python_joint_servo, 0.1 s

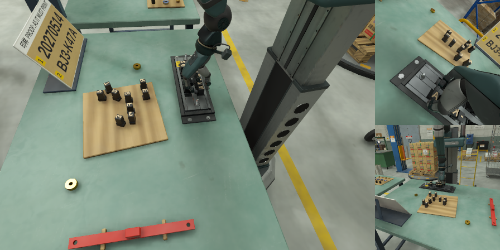R joints -5 73 132 -41 13, 310 46 47, -35 10 -93, 93 -9 -36, 16, tips 16 25 124, 16 66 125, 7 45 63. Torso joints 930. Base. Camera 508 550 555, -18 -57 -80, -97 25 4
arm.servo_j([-0.093, 1.274, 2.312, -0.723, 0.224])
arm.gripper.move(0.016)
arm.move_thumb(0.016, 0.025, 0.124)
arm.move_index(0.016, 0.066, 0.125)
arm.move_middle(0.007, 0.045, 0.063)
torso.move(0.930)
base.move(0.000, 0.000, 0.000)

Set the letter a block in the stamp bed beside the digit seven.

arm.servo_j([-0.093, 1.193, 2.368, -0.697, 0.225])
arm.move_thumb(0.016, 0.024, 0.124)
arm.move_index(0.016, 0.067, 0.125)
arm.move_middle(0.007, 0.044, 0.066)
